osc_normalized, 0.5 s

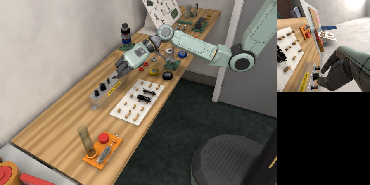R 556 407 123, 58 35 -73, -22 94 28, 5, tips 19 39 149, 21 73 151, 8 52 90, -13 48 79. Base. Camera -47 881 684, 54 -51 -67, -73 -68 -7

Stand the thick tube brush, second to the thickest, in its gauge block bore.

[-0.089, -0.022, -0.146, -0.091, 0.568, 0.054, 0.92, 0.000, 0.000, 0.000, 0.000, 0.000, 0.000, 0.000, 0.000, 0.000, 0.000, 0.000, 0.000, 0.000, 0.000, 0.000]
